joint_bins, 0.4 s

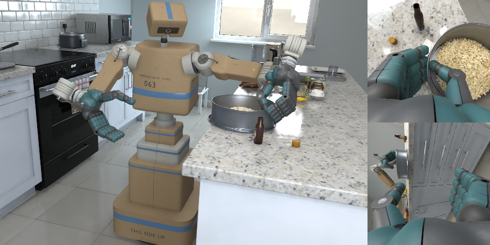R joints 58 14 71 84 -90 113, 654 45 892, -3 94 -35, 15 -34 -93, 129, tips 0 -79 180, 43 76 184, 14 76 184, -14 76 184, -43 76 184. L joints 46 82 68 -92 90 -116, 622 609 982, 54 -18 -82, -34 -94 -1, 0, tips 0 12 179, 43 -10 183, 14 -10 183, -14 -10 183, -43 -10 183. Torso joints 301. Camera 1873 639 1324, -92 -26 -31, -28 96 4

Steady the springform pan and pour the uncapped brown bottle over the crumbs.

148 101 93 140 145 128 211 128 128 128 128 128 128 128 128 128 128 128 128 128 128 128 147 107 132 106 138 135 0 128 128 128 128 128 128 128 128 128 128 128 128 128 129 127 128
